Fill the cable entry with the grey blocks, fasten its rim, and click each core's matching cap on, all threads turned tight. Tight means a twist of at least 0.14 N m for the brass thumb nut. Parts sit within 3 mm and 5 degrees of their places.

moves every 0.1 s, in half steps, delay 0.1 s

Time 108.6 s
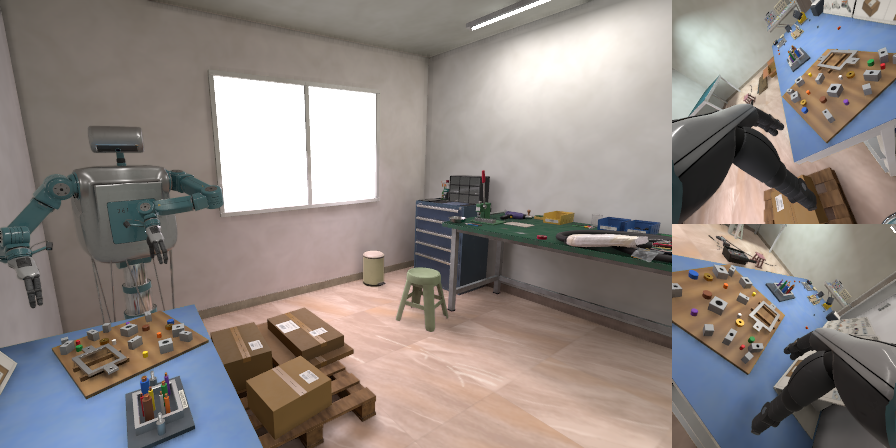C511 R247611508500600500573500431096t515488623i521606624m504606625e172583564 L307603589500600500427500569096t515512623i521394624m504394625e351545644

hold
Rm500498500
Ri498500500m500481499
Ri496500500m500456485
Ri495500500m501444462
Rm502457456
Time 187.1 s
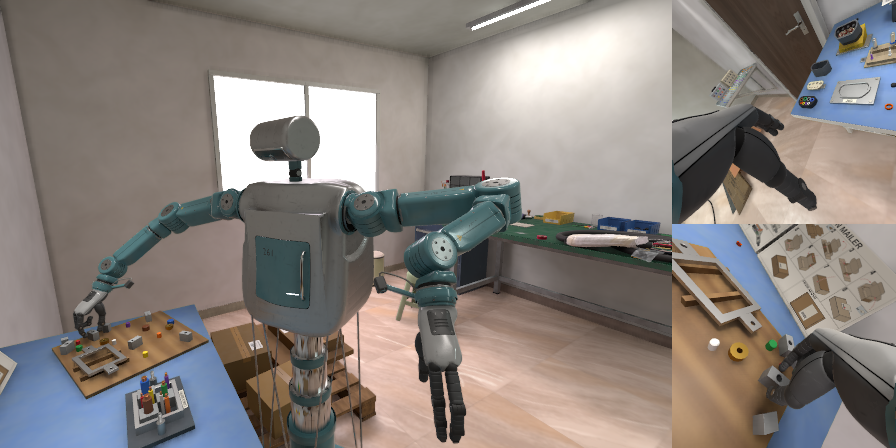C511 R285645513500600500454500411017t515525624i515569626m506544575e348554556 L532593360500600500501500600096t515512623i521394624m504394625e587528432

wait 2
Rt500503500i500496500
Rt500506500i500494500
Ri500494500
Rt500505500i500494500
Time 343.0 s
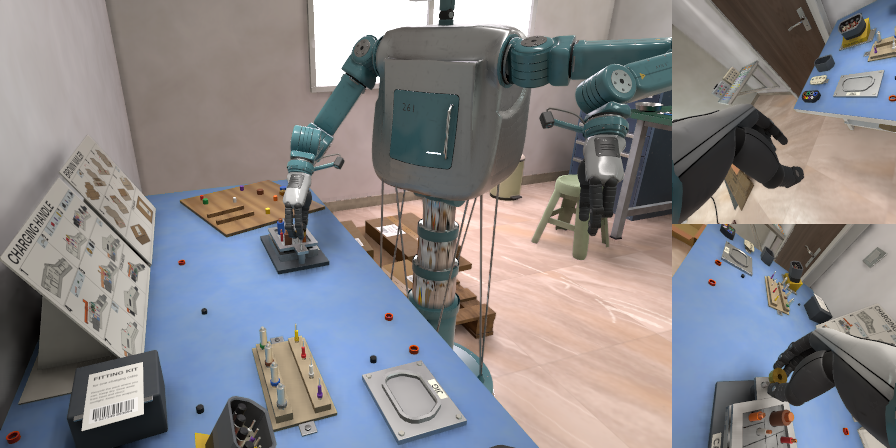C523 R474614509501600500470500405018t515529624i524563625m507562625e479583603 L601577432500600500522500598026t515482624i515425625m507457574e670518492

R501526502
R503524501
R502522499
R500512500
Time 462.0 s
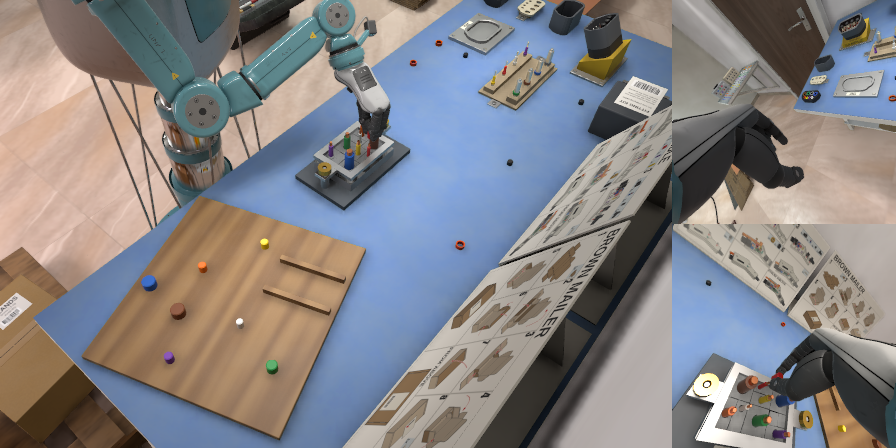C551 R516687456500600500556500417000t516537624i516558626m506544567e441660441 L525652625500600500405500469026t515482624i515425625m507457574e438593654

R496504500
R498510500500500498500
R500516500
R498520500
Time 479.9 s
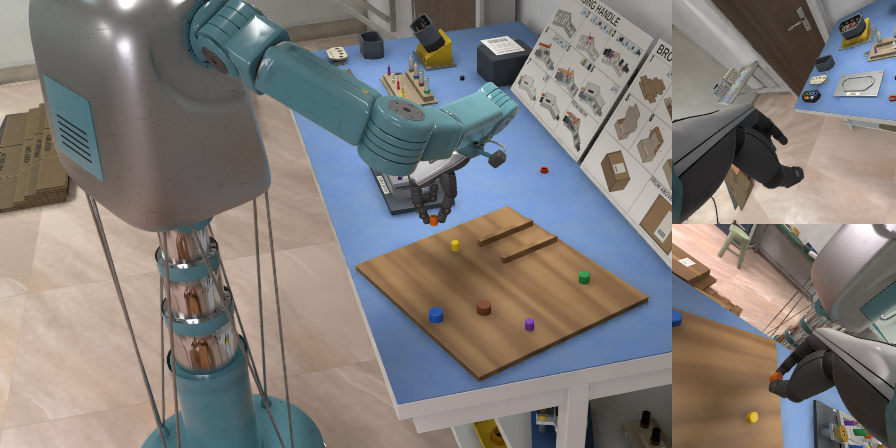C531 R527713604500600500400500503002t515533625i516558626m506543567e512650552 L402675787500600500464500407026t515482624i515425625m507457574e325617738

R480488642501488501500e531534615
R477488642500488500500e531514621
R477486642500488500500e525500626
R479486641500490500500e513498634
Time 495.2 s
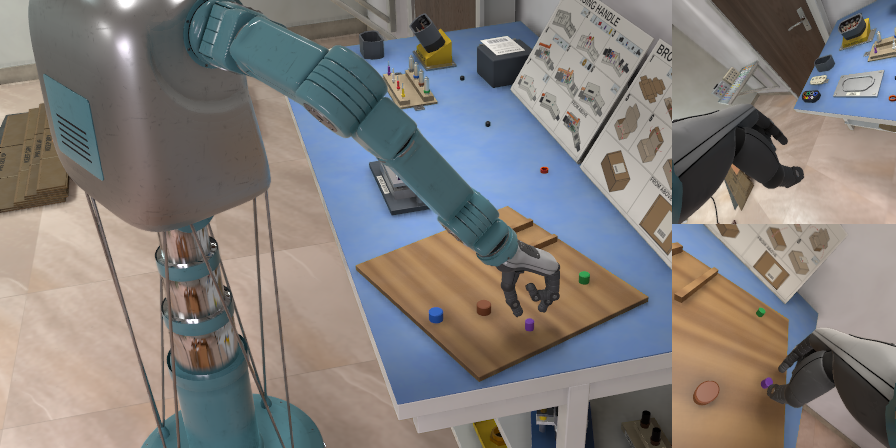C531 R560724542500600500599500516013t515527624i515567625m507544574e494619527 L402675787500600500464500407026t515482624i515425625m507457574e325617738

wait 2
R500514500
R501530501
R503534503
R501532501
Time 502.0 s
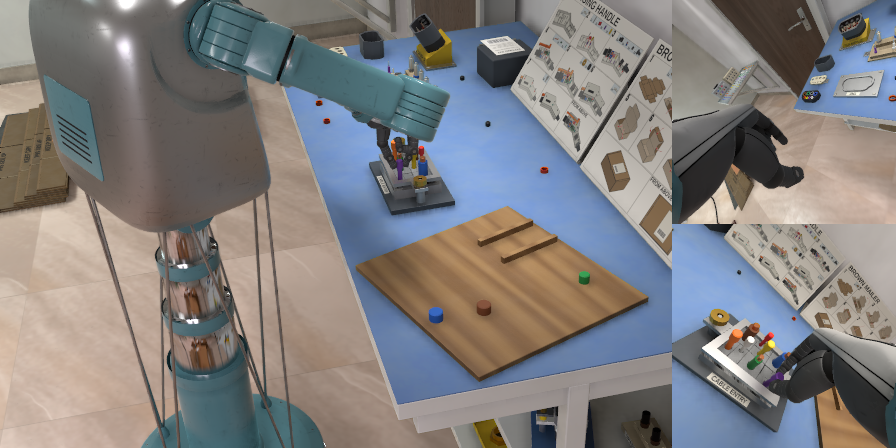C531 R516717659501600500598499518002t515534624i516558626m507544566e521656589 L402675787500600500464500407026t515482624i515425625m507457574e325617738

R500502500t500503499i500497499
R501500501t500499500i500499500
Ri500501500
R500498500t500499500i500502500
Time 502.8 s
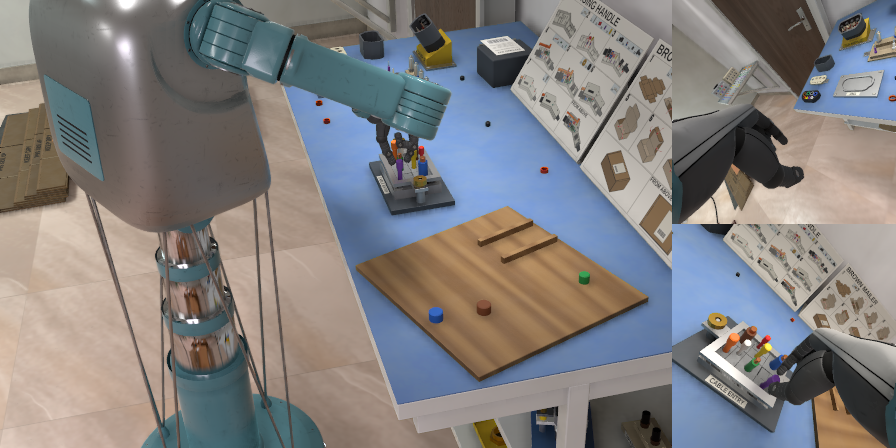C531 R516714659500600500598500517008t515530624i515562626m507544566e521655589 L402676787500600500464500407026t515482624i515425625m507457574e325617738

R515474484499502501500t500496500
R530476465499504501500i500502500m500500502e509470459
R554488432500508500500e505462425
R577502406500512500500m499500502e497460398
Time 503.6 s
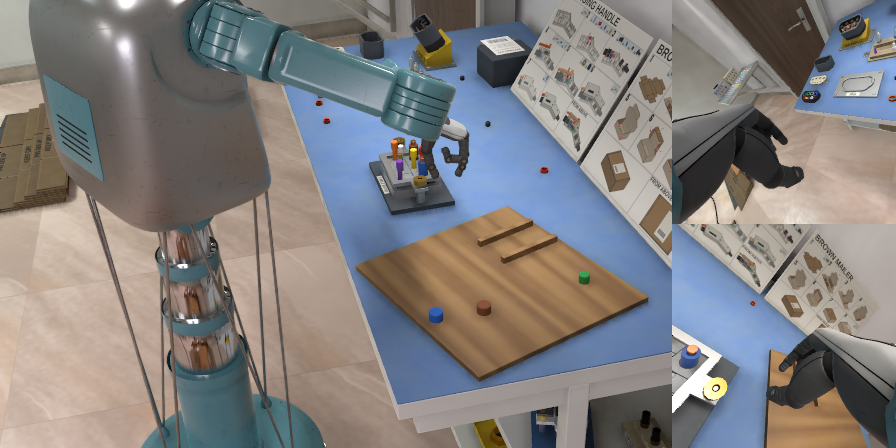C531 R540711631500600500600500503017t515525624i515569626m506544571e520642563 L402676787500600500464500407026t515482624i515425625m507457574e325617738

R592512390500522500500m500500502
R592512390499524499500m500500502
R591512389499524499500m500500502
R589512390500522500500
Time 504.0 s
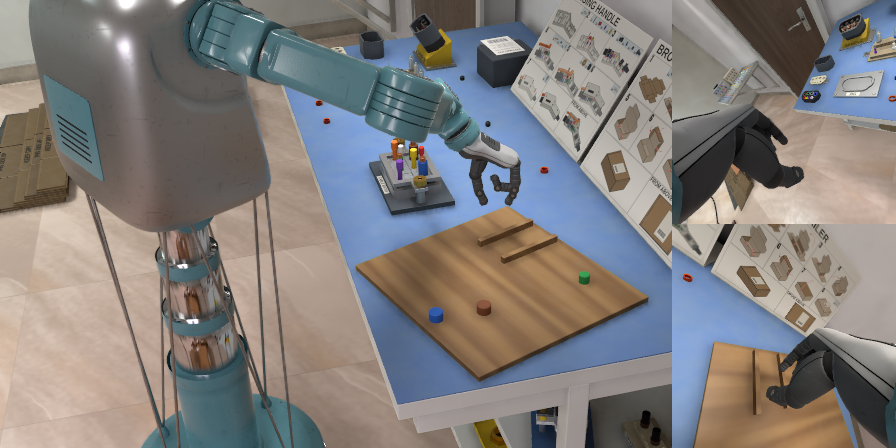C531 R559713608500600500599500486017t515525624i515569626m506544573e515635549 L402675787500600500464500407026t515482624i515425625m507457574e325617738

R591512389500522500500
R591514391499520499500
R588514394500518497500
R580520404501514499500
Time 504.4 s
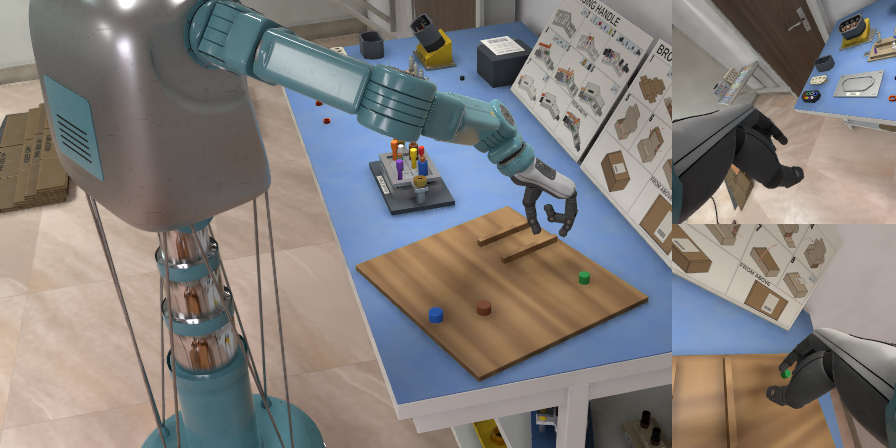C531 R579716584499600500596501471017t515525624i515569626m506544574e512632544 L402675787500600500464500407026t515482624i515425625m507457574e325617738

R553532433500510500500e510512518
R527542467e512516522
R509530492499502499500e509512516
R501512499
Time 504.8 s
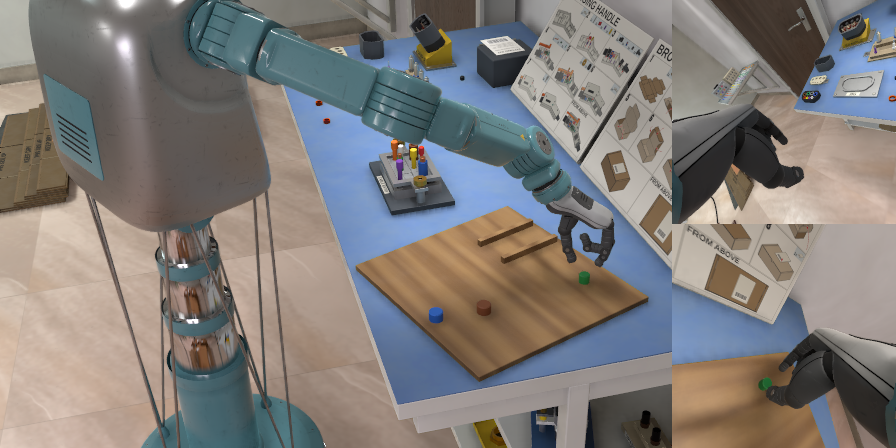C531 R589723572499600500594501465017t515525624i515569626m506544574e513635547 L402675787500600500464500407026t515482624i515425625m507457574e325617738

hold
hold
hold
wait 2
R499516501
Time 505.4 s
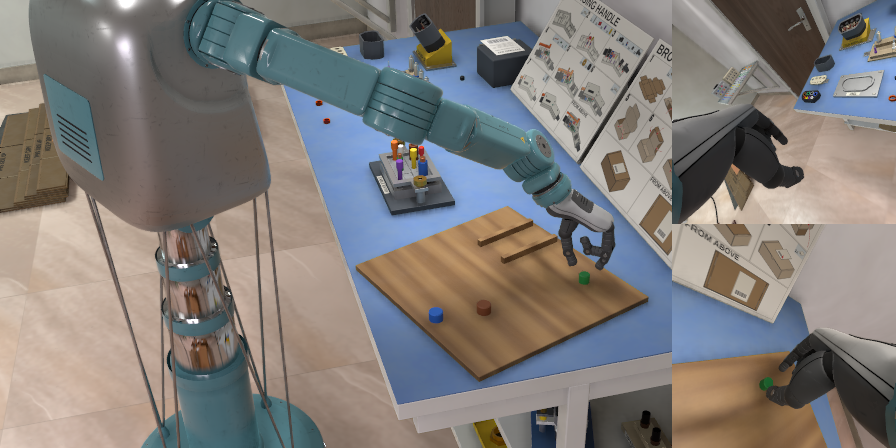C531 R589723572500600500593500464017t515525624i515569626m506544574e514635548 L402676787500600500464500407026t515482624i515425625m507457574e325617738

R497530503
R499536501499500499500
R499532501
R500518500
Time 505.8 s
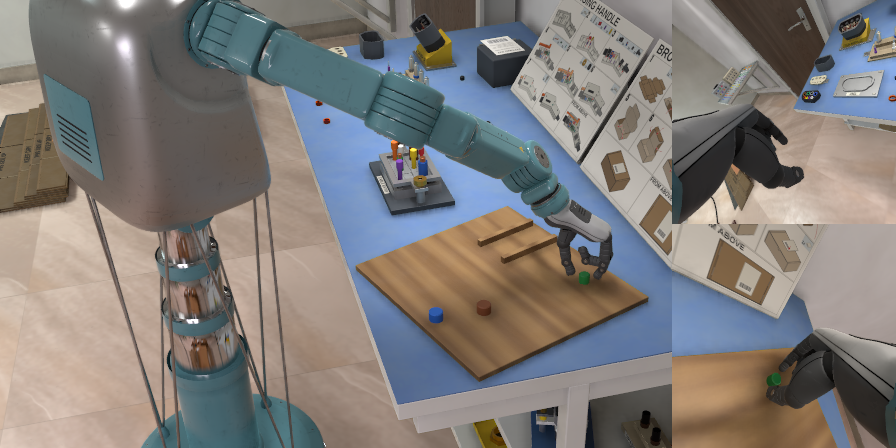C531 R589729572500600499593500464017t515525624i515569626m506544574e515638550 L402676787500600500464500407026t515482624i515425625m507457574e325617738

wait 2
R500500500
Rt500503500i500496500
Rt500505500i500493500
Rt500505500
Rt500505500i501493500
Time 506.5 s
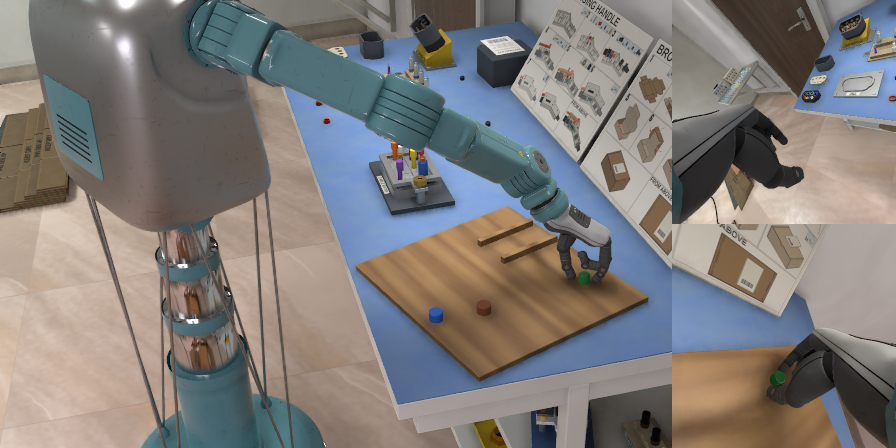C531 R589731572500600500593499464013t515527624i515566626m506544574e515639551 L402675787500600500464500407026t515482624i515425625m507457574e325617738

Rt500504500i501493500
Rt500504500i501493500
Rt500502499i500496498
R500502500t501506498i501493497m500500498
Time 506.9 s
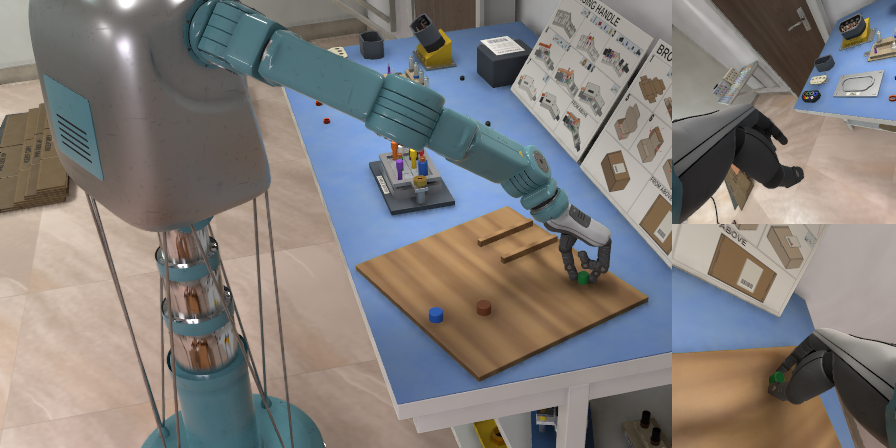C531 R589731572500600499593499464007t515530625i516560627m506544574e515639551 L402675787500600500464500407026t515482624i515425625m507457574e325617738

Rt501508498i501493497m500500497
Rt501509498i501493498
Rm500500497
Rt500507498m500500497
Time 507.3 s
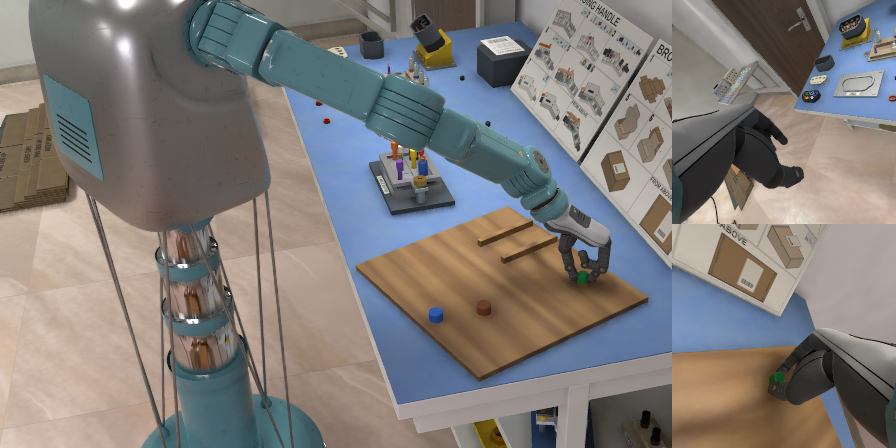C531 R589731572500600499593499464006t515531624i516559625m506544571e515640551 L402676787500600500464500407026t515482624i515425625m507457574e325617738

hold
Rm500500497
hold
R500496500t501507498m500500497
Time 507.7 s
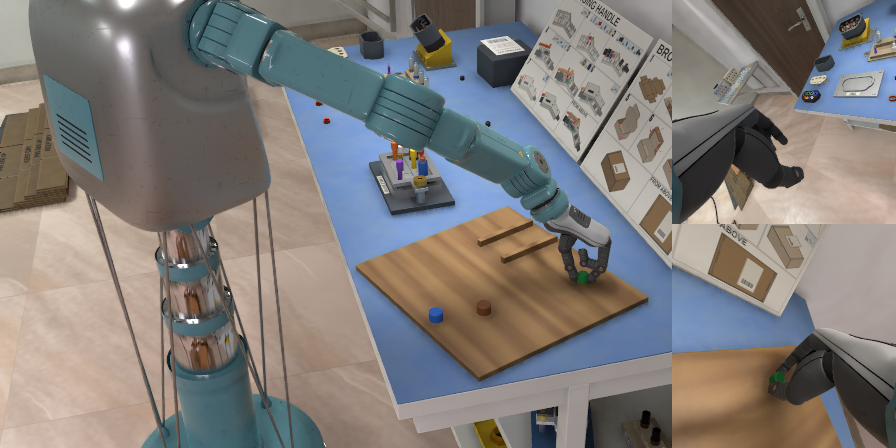C531 R589731572500600500593499464006t515531624i516559626m506544569e515640551 L402675787500600500464500407026t515482624i515425625m507457574e325617738

R500486500
R500462500
R495442507501500501500
R473432538501502501500
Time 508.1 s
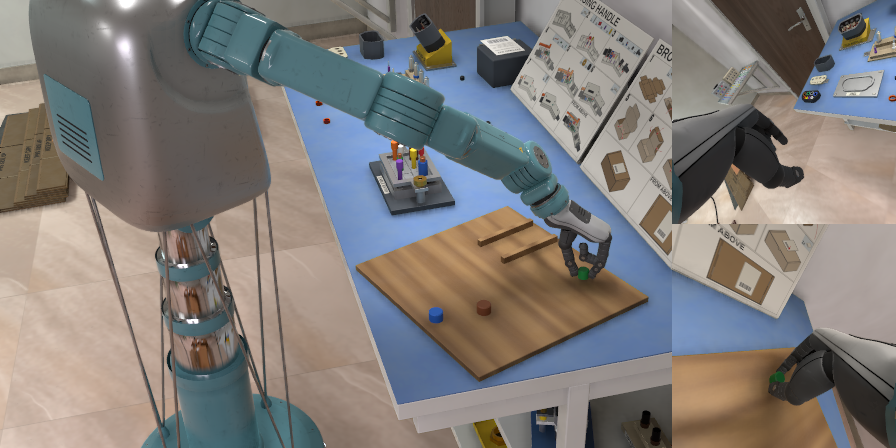C531 R589727572500600499593499464006t515531624i516559626m507544566e514638549 L402676787500600500464500407026t515482624i515425625m507457574e325617738

R447438572500504500500
R430456598500506500500
R421476612500506500500
R415488617499508501500
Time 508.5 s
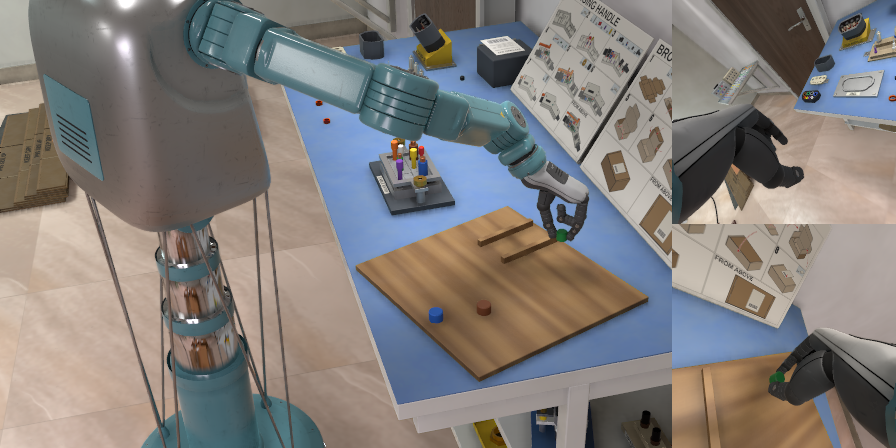C531 R579715585500600500592500462006t515531624i516559626m507544566e513633546 L402675787500600500464500407026t515482624i515425625m507457574e325617738

R415490617500510503500e529522550
R416490616501510501500e532526563
R416490616500510500500e531532577
R416490616499510501500e529538589
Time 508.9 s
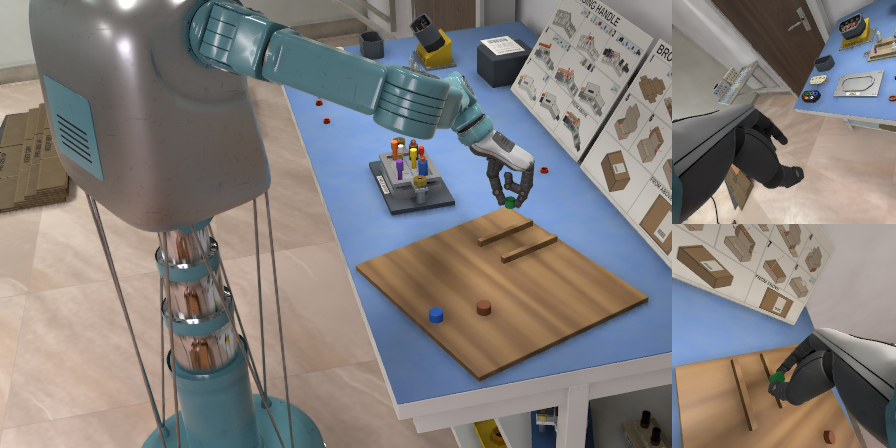C531 R561712610500600500590500456006t515531624i516559626m507544566e518638555 L402676787500600500464500407026t515482624i515425625m507457574e325617738

R416488616500510503500e525540602
R416490616500510500500e517540608
R415490615500508500500e510538618
R415490615499508501500e505522628
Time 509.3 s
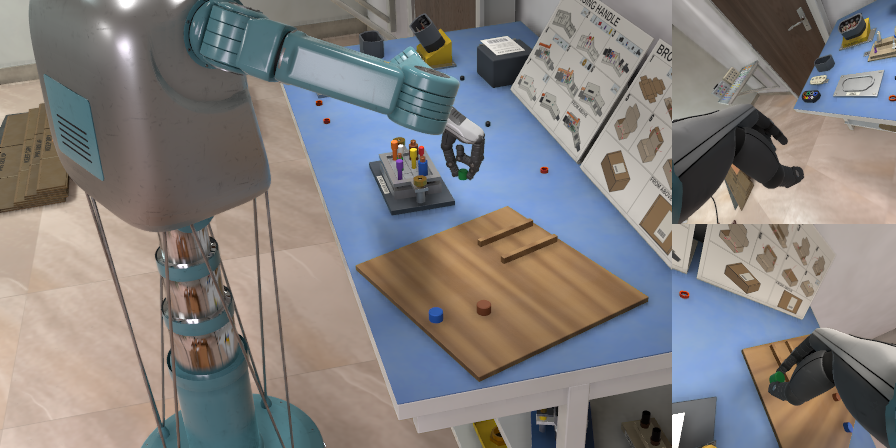C531 R543710635500600500586500449006t515531624i516559626m507544566e523646577 L402675787500600500464500407026t515482624i515425625m507457574e325617738

R418488615499508501500e502494636
R421490612500508500500e494470640
R425496602500506500500e483462631
R447512572501504501500e481474592
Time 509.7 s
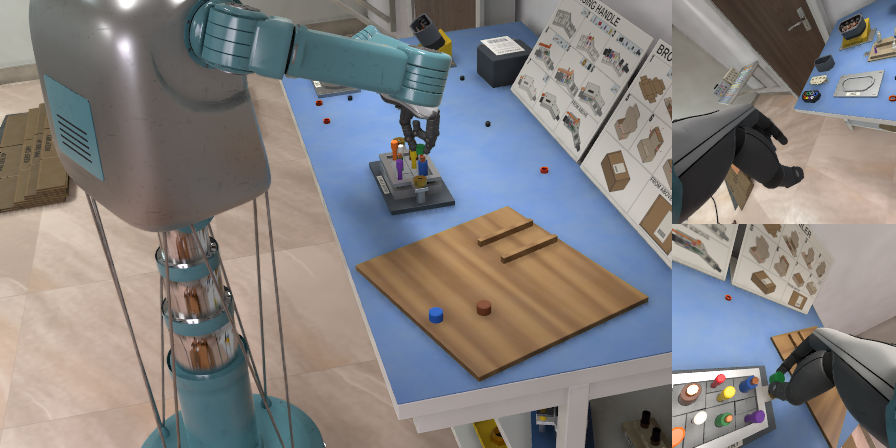C531 R525707659500600500583500444006t515531624i516559626m507544566e523646606 L402675787500600500464500407026t515482624i515425625m507457574e325617738

R470526541e482498551
R488522516e489508521
hold
R499502499500500500500
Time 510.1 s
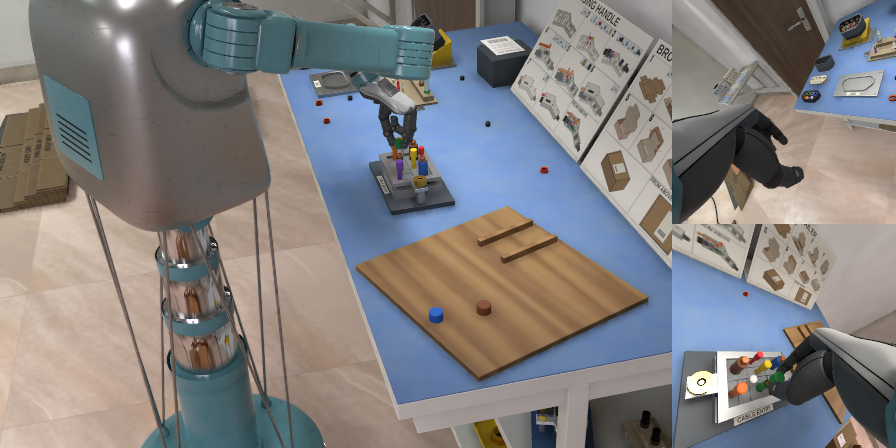C531 R517711670500600500582500443006t515531624i516559626m507544566e519644620 L402675787500600500464500407026t515482624i515425625m507457574e325617738

hold
hold
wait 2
R501502499
R501504499499500499500
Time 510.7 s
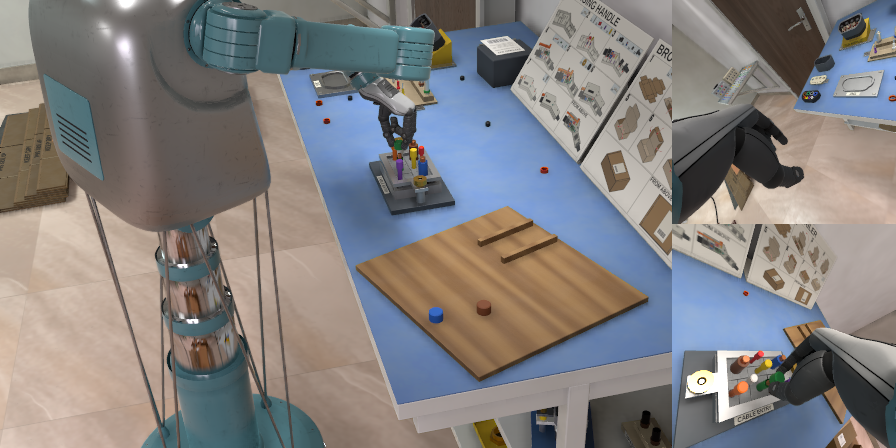C531 R517711670500600500582500443006t515531624i516559626m507544566e519644619 L402676787500600500464500407026t515482624i515425625m507457574e325617738

R501512499
R500520500
R500522500
R500520500
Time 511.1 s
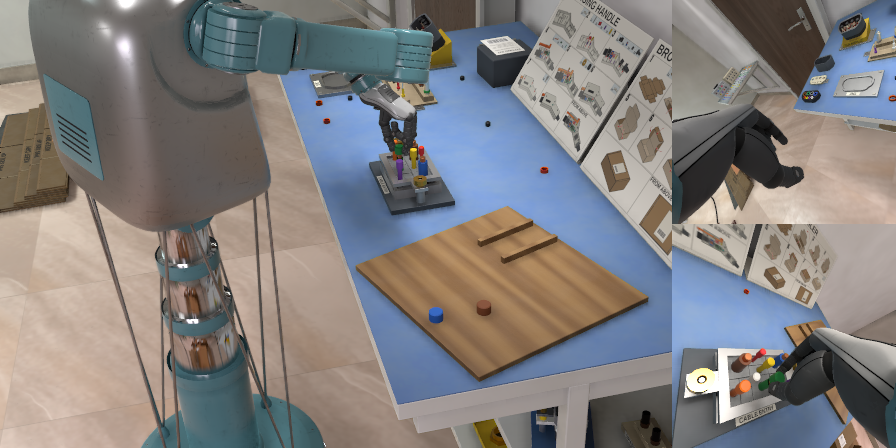C531 R517714669501600499582499443006t515531624i516559626m507544566e519645620 L402676787500600500464500407026t515482624i515425625m507457574e325617738

R500514500
hold
hold
hold
hold
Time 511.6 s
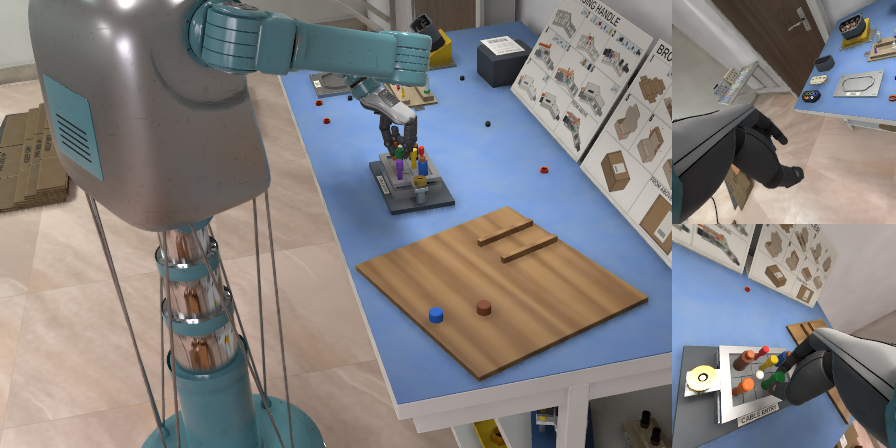C531 R517716669501600499582499443005t515531624i516559626m507544566e518647620 L402675787500600500464500407026t515482624i515425625m507457574e325617738

Rt501504499i501496499m500500499
R500500500t501500500i500499500m500499500
Rt500499500i500501500m500500501
R501498501t500498500i500502500m500500501
R503490500t500498500i500502500
R501480499501500501500t500497500i499503500
R500476500t500492500i499510500m500500502
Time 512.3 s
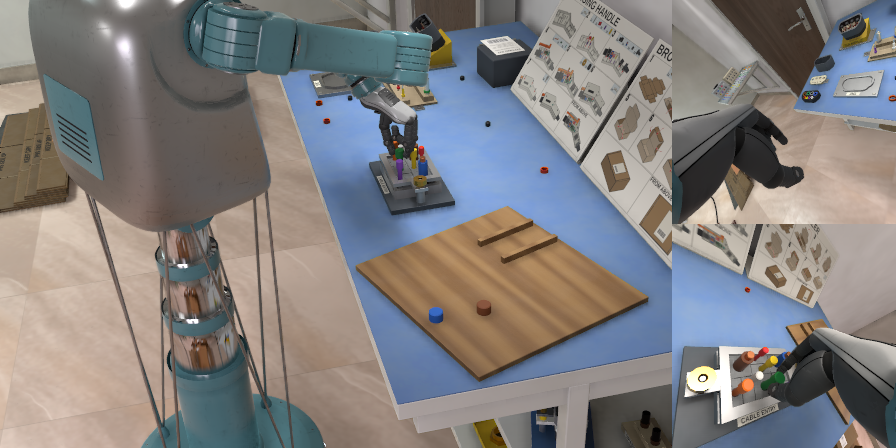C531 R517715669501600499582499443009t515529624i516561626m507544566e518646620 L402676787500600500464500407026t515482624i515425625m507457574e325617738

R500476497t500493500m500499505
R501476477t500496500
R504476451m500500505e525470462
R506488408m500500502e533464429
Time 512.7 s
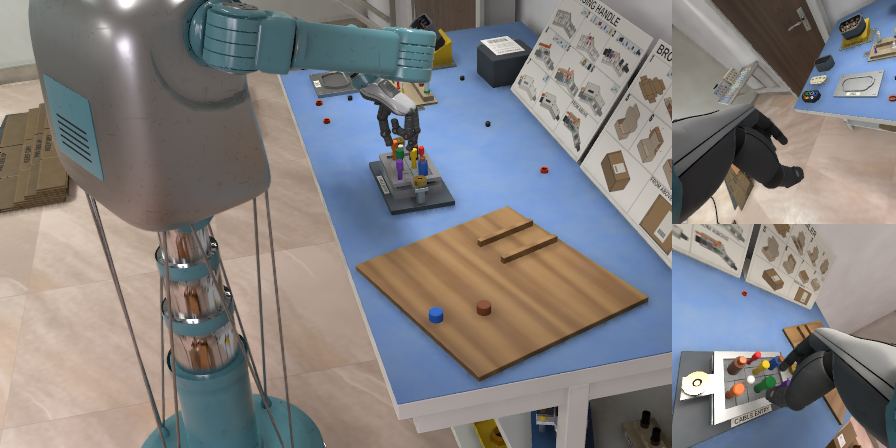C531 R517710668500600500582500443020t515522624i515570626m507543570e520644617 L402676787500600500464500407026t515482624i515425625m507457574e325617738

R506502376m500500502e532476398
R507510359m499500502e523488377
R508512353e511490366
R508514353499502501500e497486362
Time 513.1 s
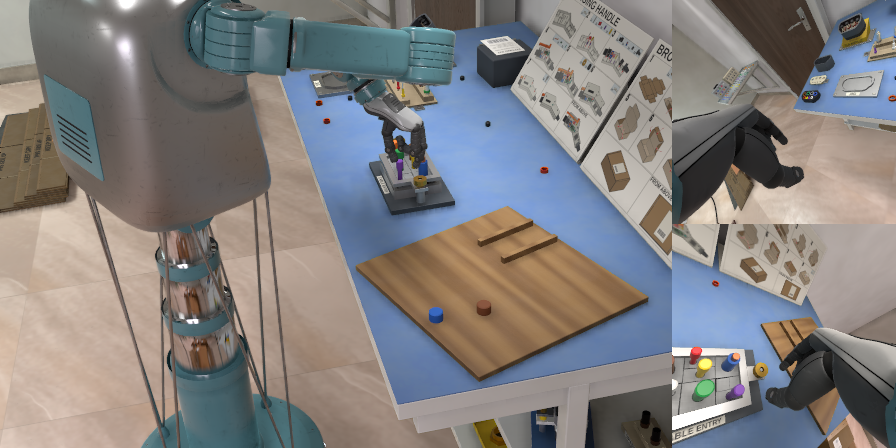C531 R519709644500600500582500443020t515522624i515571626m507543573e527639597 L402676787500600500464500407026t515482624i515425625m507457574e325617738

R506514354e482486355
R509512355
R508512353
R508512353
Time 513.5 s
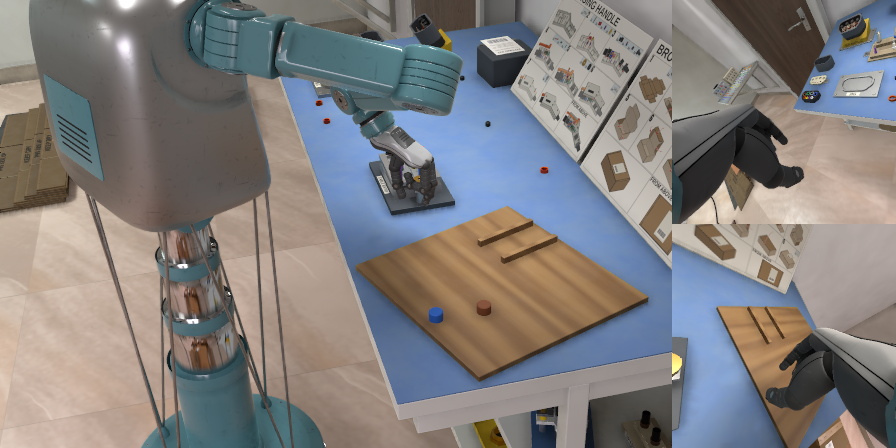C531 R521712612500600500582500442020t515522624i515572626m506543574e523635566 L402676787500600500464500407026t515482624i515425625m507457574e325617738

R508512353
R508512353500502500500
R509512355
R509514357
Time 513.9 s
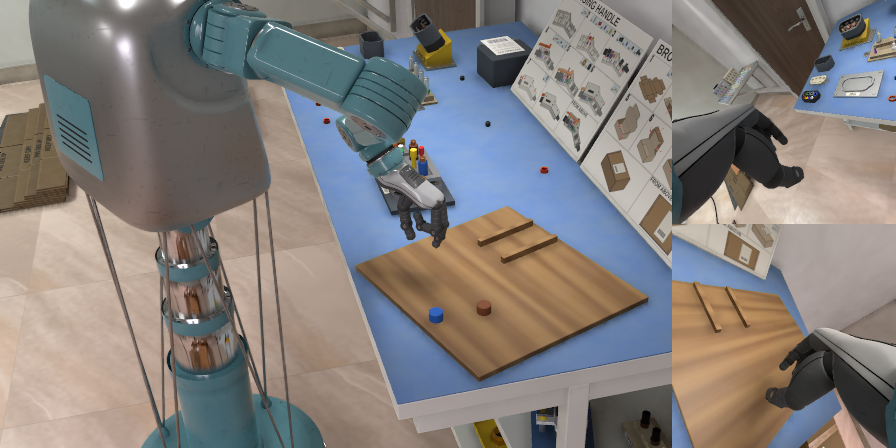C531 R522715581499600500581501442020t515522624i515572626m506543574e504627535 L402675787500600500464500407026t515482624i515425625m507457574e325617738

R507518367e404460444
R505532410
R502542455
R502530485
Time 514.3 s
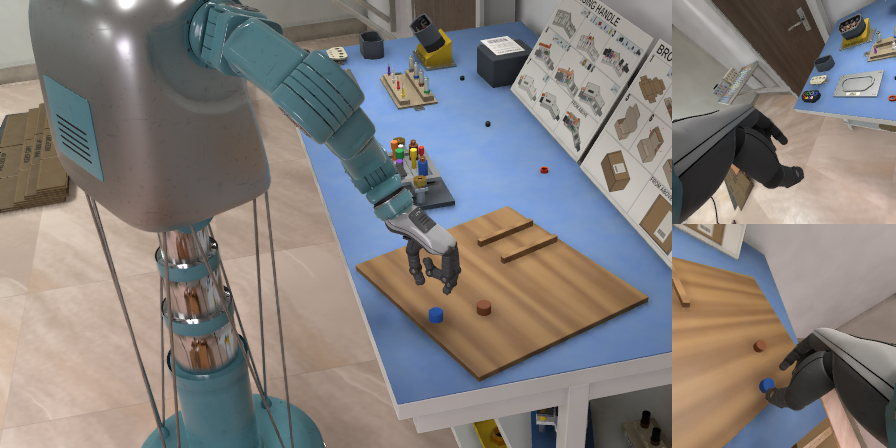C531 R524719555499600500581501442020t515522624i515572626m506543574e486619522 L402675787500600500464500407026t515482624i515425625m507457574e325617738

R502510496
hold
hold
hold
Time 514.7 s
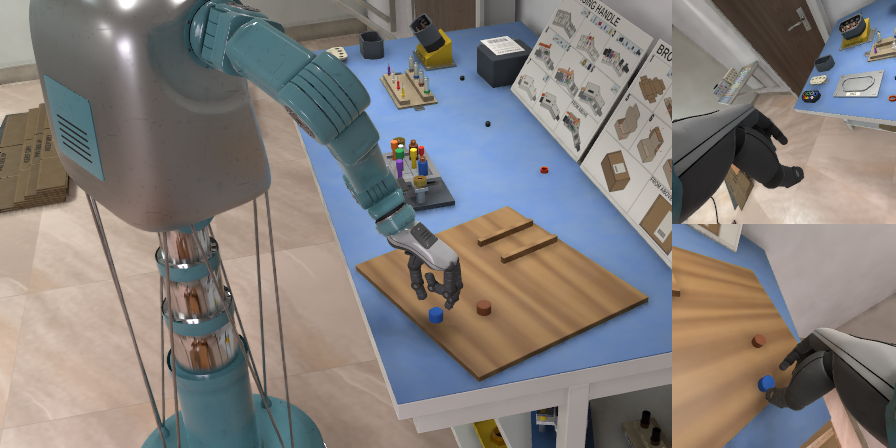C531 R524723553499600500581501442020t515522624i515572626m506543574e488620523 L402675787500600500464500407026t515482624i515425625m507457574e325617738

hold
hold
hold
R501516501499500499500
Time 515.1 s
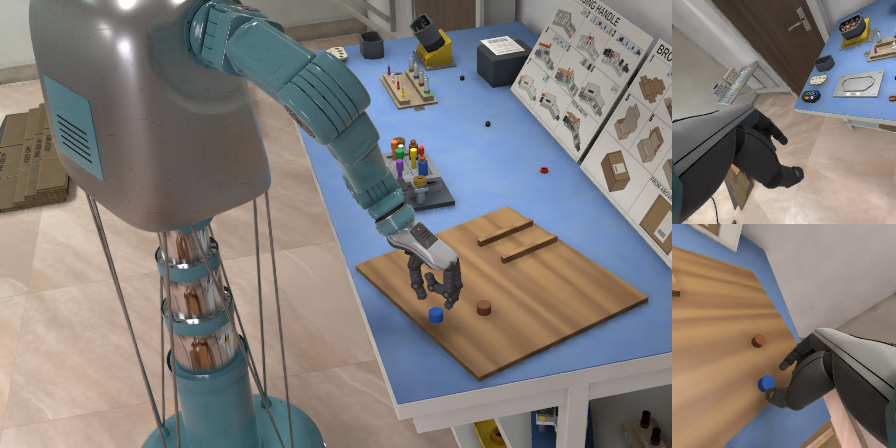C531 R524723553499600500581501442020t515522624i515572626m506543574e488620523 L402675787500600500464500407026t515482624i515425625m507457574e325617738

R501532501e539512522
R501536501e541514525
R499532501e534516520
R499520501e519510512
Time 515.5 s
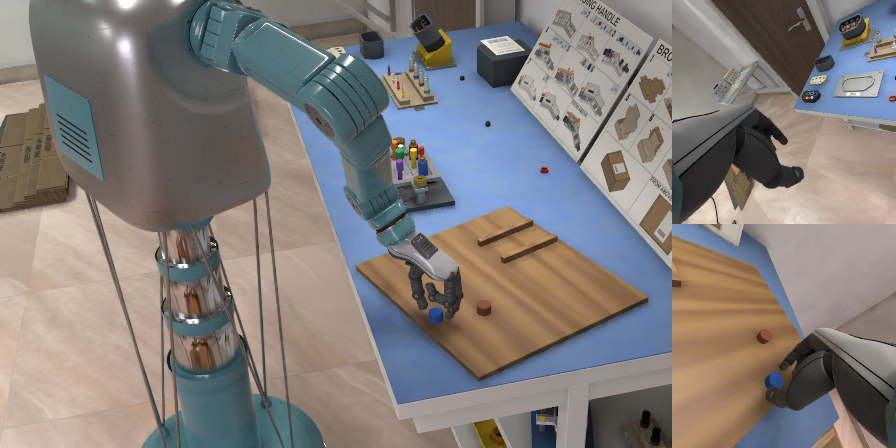C531 R524729553500600500581500442020t515522624i515572626m506543574e494622527 L402676787500600500464500407026t515482624i515425625m507457574e325617738

Re507504505
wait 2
Rt500505500i500493499
R500500500501502499500
hold
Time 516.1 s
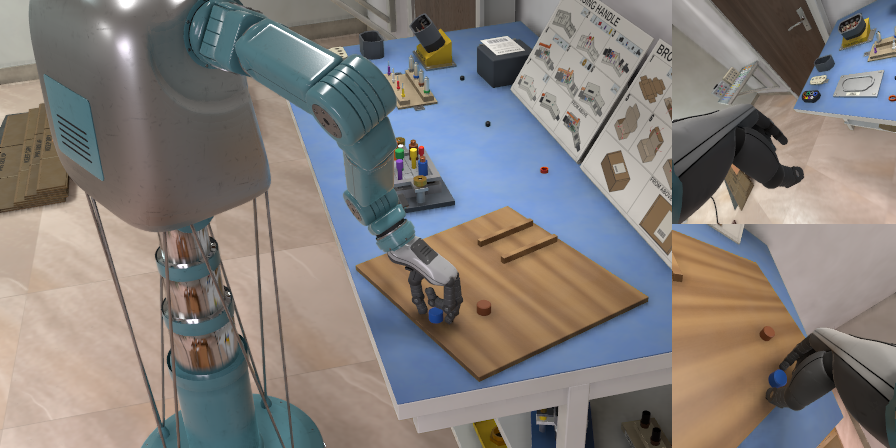C531 R524731553500600500581500442019t515523624i515571626m506543574e496623528 L402676787500600500464500407026t515482624i515425625m507457574e325617738

R500500500500500500500t500504500i500495500
Rt500503500
Rt500504500i500496500
Rt500502499i500498499
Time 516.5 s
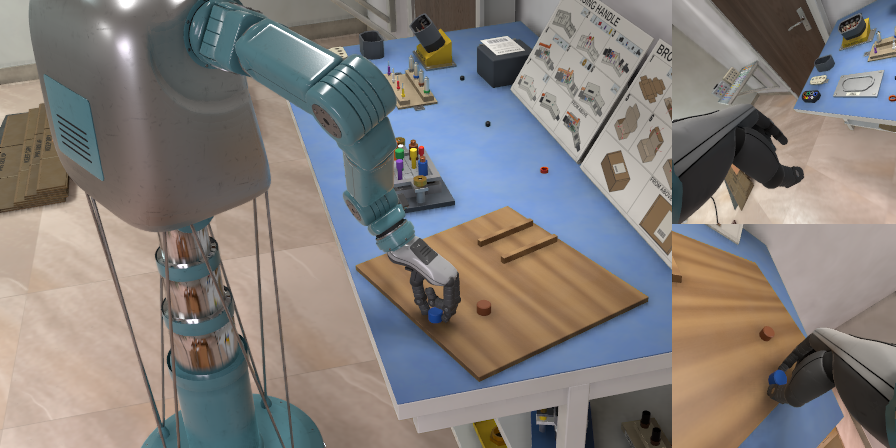C531 R524731553501600500581500441011t515528624i515564626m506543574e496623528 L402675787500600500464500407026t515482624i515425625m507457574e325617738

Rt501506498i501494498m500500497
hold
Rt501507499i501494499
Rm500500497
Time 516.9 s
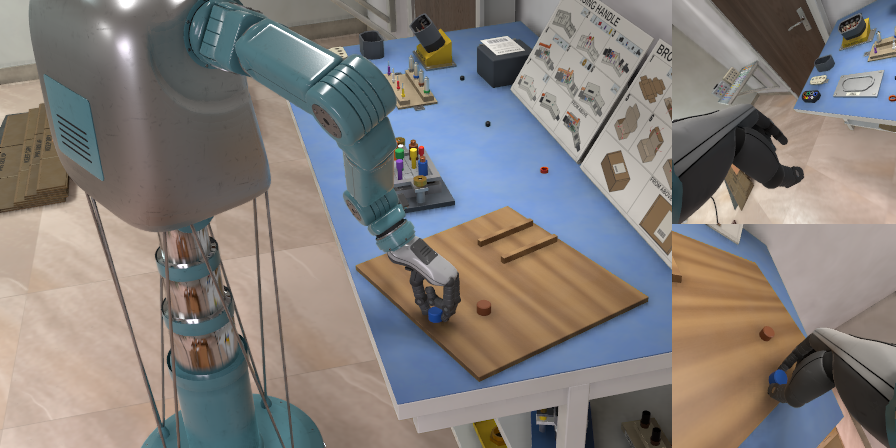C531 R524731553501600500581500441009t515529624i515563625m506543571e496623528 L402675787500600500464500407026t515482624i515425625m507457574e325617738

Rt500506499m500500497
Rm501500497
Rm500500497
R500498500
R500492500i501494498m500500497
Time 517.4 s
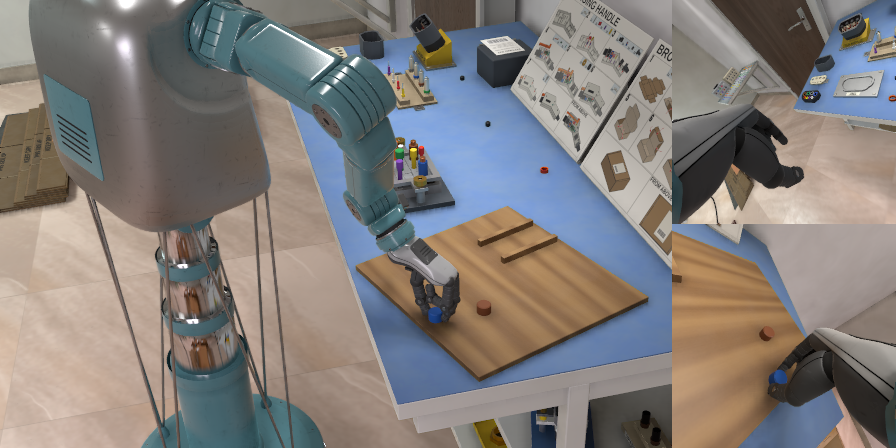C531 R524731553500600500581500441009t515529624i516563625m506543568e496623528 L402675787500600500464500407026t515482624i515425625m507457574e325617738

R500474500
R500450500
R502434526m500501499
R503432572
